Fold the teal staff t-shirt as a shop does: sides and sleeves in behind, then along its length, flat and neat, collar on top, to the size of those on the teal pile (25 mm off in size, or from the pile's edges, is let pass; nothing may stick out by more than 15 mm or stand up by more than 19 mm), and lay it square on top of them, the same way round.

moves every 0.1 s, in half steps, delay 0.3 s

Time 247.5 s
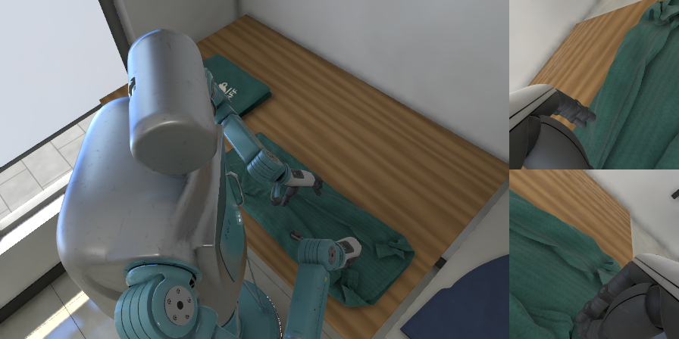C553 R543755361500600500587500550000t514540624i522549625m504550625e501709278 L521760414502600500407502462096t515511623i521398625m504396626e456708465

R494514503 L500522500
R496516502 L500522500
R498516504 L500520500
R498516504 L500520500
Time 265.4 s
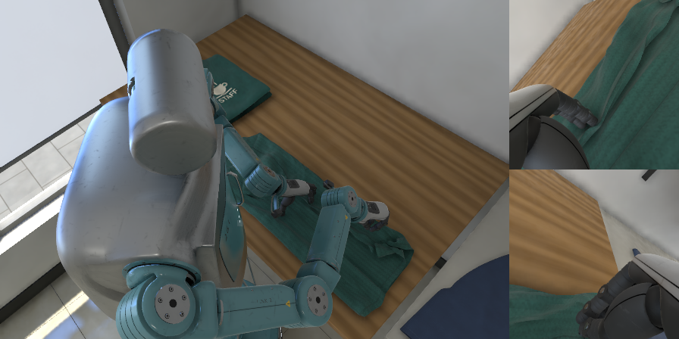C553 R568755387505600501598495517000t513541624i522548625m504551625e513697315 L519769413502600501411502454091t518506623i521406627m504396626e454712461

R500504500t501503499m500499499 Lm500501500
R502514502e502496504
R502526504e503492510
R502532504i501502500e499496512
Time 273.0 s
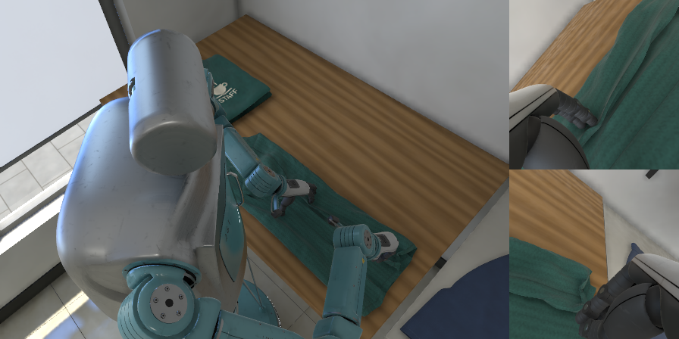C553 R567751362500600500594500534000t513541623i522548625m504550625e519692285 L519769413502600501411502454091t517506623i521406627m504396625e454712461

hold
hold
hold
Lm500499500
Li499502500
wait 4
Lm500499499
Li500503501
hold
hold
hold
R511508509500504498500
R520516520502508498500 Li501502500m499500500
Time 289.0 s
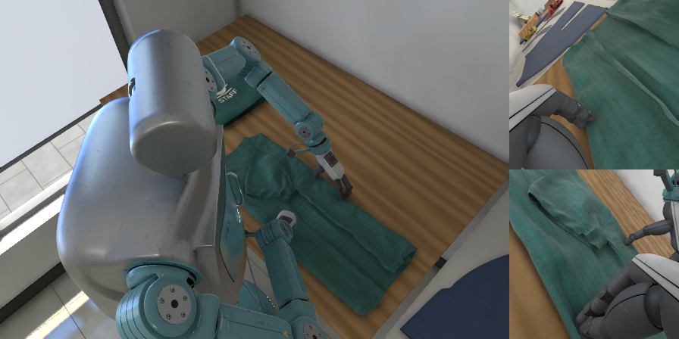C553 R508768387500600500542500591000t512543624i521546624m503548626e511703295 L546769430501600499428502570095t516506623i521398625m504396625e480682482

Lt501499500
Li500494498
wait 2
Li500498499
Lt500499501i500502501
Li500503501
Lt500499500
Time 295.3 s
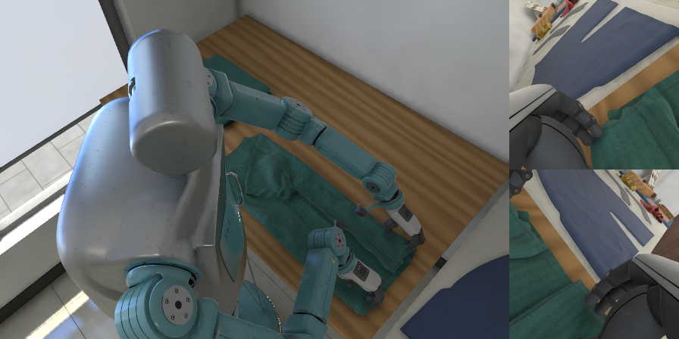C553 R557764344503600498586497449040t515519625i521574625m504574625e506707291 L590764380503600498420503560040t515481624i521426625m504425625e514697436

R498508498500494500500 L491506489
R498508498500492500500 L488510483
R498508498500492500500 L490508485
R500510498 L493510491
R500510500 L498510496
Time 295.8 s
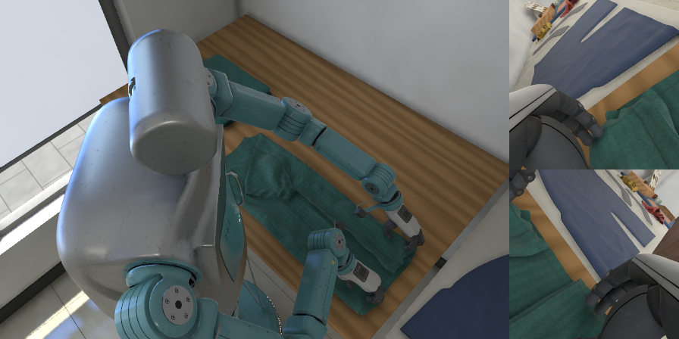C553 R557765344503600498587497451040t515519625i521574625m504574625e506707290 L588765378503600498420503560040t515481624i521426625m504425625e513698436

R500510500 L498512498
R500510500 L498512500
R500510500 L498512500
R500510502 L500510498
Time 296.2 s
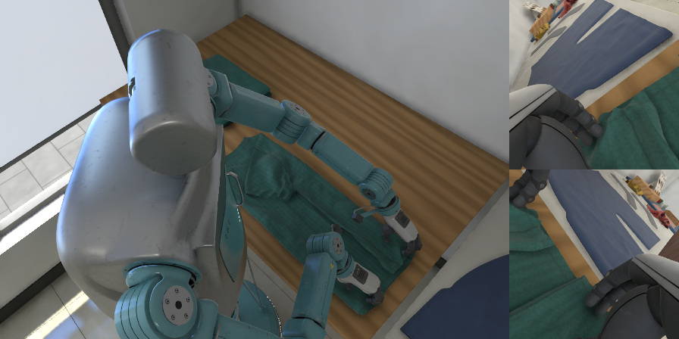C553 R557767344503600498588497453040t515519625i521574625m504574625e505708289 L587767376503600498420504560040t515481624i521426625m504425625e513699434

Lt501501501
hold
hold
Rt501502500i500499500m500499500 Lt501499501i500502500m500501501
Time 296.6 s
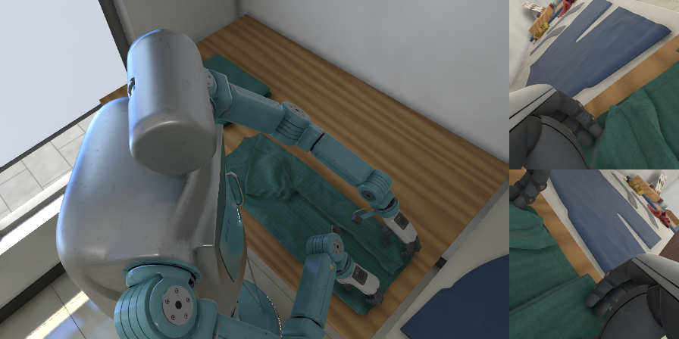C553 R557768344503600499588497453040t515520624i521574625m504574625e505708290 L587769376503600498420504560040t514481624i521426625m504425625e513699434

Rt501505500i500495500m500495500 Lt501495500i500505500m500504500
Li500505500m500505500
Rt501505500m500495500 Lt501494500i500505500m500505500
Rt501505500i500495500m500495500 Lt501494500i500505500m500505500
Rt501505500m500495500 Lt501494500i500505500m500505500
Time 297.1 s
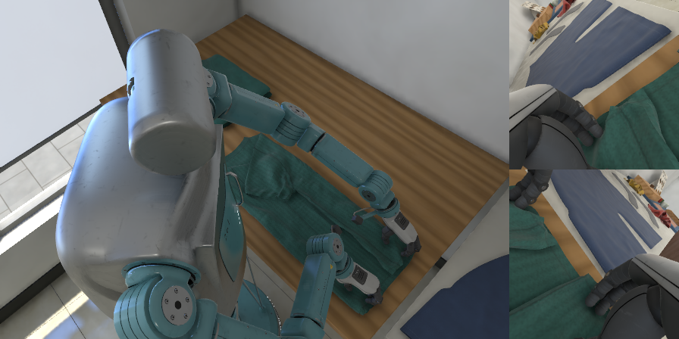C553 R557768344503600499588497453036t514521624i521572625m504572625e505708290 L587768376503600498420503560037t514480625i521428625m504427625e513699433

Rt501505500i500495500m500495500 Lt501493500i500506500m500505500
Rt500506500i500495500m500495500 Li500506500m500505500
Rt500506500i500495500m500495500 Lt501493500i500506500m500505500
Rt500507500i500495500m500495500 Lt501492499i500507500m500505500
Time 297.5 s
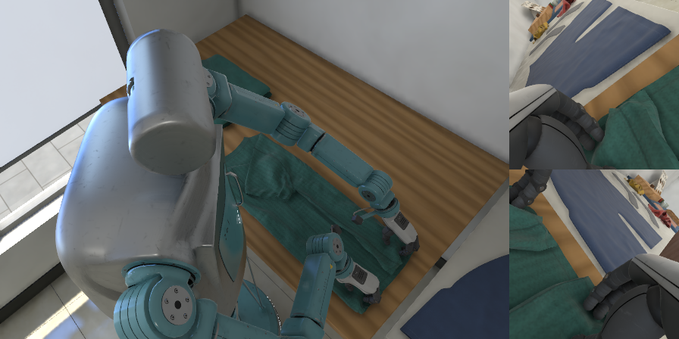C553 R557768344503600499588497453028t515524625i521567625m504567625e505708290 L587768376503600498420503560028t514477625i521434626m504434625e513699434

Rt500507499i500495500m500495500 Lt501497499i500507499m500505500
Rt501508499i500494500m500495500 Li500507499m500505500
Rt501503499i500494500m500494500 Li500507500m500505500
Ri500494500m500494500 Lm500505500
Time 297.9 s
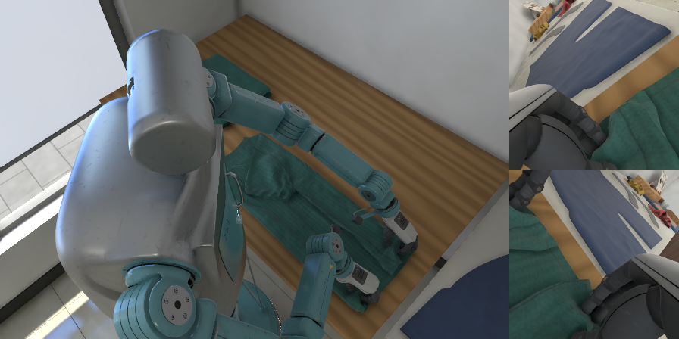C553 R557768344503600499588497453019t515527625i521562626m504562626e505708290 L587768376503600498420503560018t515472625i521440626m504439625e513699434

Ri500493500m500494500 Li500507499m500505500
Ri500493499m500494499 Li500508498m500506500
Rt500501500i500492498m500493499 Lm500506500
R498508498i500493498m500493499 L498508502m500506500
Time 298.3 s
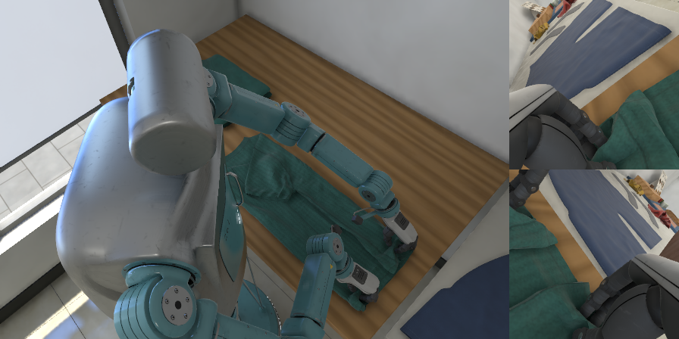C553 R557768344503600499588497453012t515530625i521556626m504556626e505708290 L587768376503600498420504560013t515473624i521446626m504445626e513699433

Lt501489498i499505498m500503498
Rt500507499i499497499m500498499 Lt502478494i498512495m501505496
Rt501518495i498491496m501495497 Lt503469489i497518491m501508495
Rt502528490i497484493m501492495 Lt504470489
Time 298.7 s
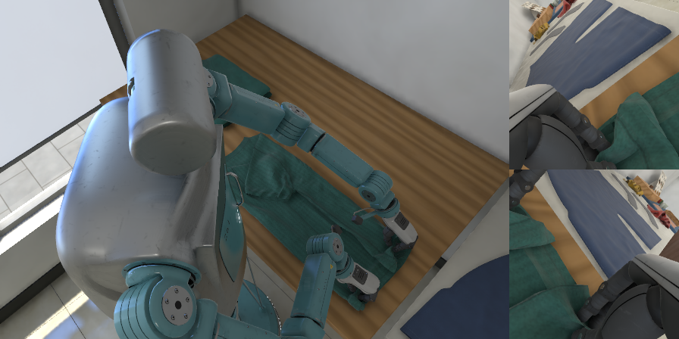C553 R557768344503600499588496453007t515529625i522550625m504551626e505708290 L587768376503600498420504560006t515473624i521452625m504452626e513699434

Rt503531488i498482491m501490495 Li498518491
Rt503529488m500490495 Lt504470488i497519490m501510495
Rt503530488i497482491m500489495 Lt504470488
hold
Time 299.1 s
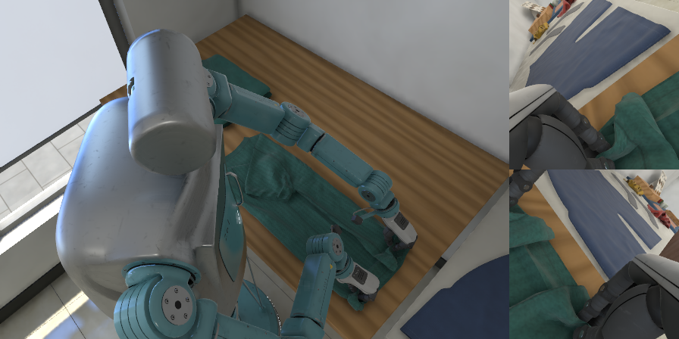C553 R557768344503600499588497453001t515533624i522548625m505550625e505708290 L587769376503600498420503560001t515469624i521453625m504452625e513699434

Lt504469488
Rt504531488i497480490m503489495 Lm501510494
hold
Rt503531487 Li497519490m501511494
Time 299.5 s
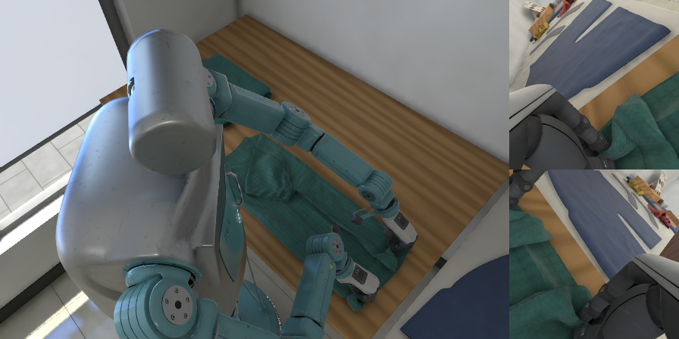C553 R557768344503600499588497453000t515533624i521548625m502549626e505708290 L587769376503600498420503560001t515468624i521453625m504452625e513699434

Rt503532487m503488494
hold
hold
hold
hold
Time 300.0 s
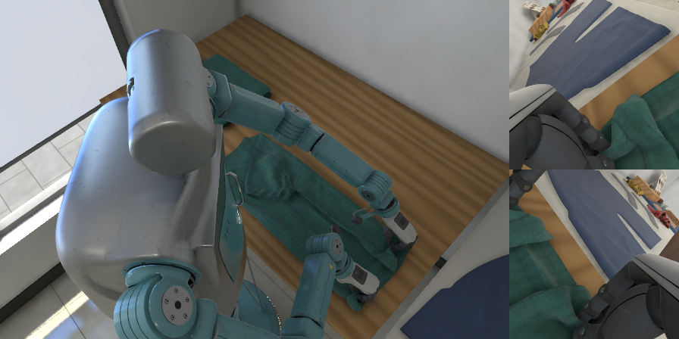C553 R557768344503600499588497453000t515533625i522548625m502548626e505708290 L587769376503600498420503560001t515468624i521452625m505452625e513699434

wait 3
R498498498 L498496502
R496486500498500500500 L496486502
R496474502498500498500e510492497 L496474504500500498500
R494464505498500496500e512490497 L495464507e501486528
R495462507 L495460507498500498500
R495462507500500498500 L495462507
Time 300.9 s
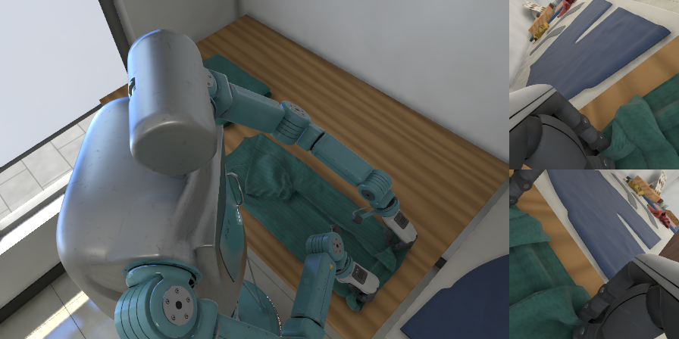C553 R556766344503600498588496453000t515533625i522548625m502548626e506707289 L587767376503600498420503560001t515468624i521452625m506452626e512699436

R496466504500500498500 L496468504
R496474502498500498500 L498472502
R498486502 L498484500
hold
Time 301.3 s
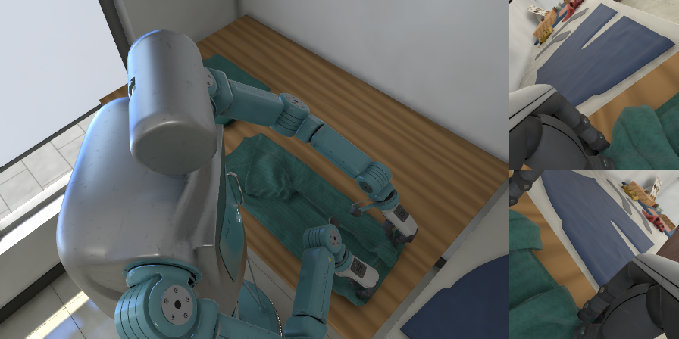C553 R555759345505600497588494454000t515533625i522548625m502548626e507706289 L585759378504600497420505560001t515468624i521452625m506452626e512696442

L500500500
R500500500
hold
hold
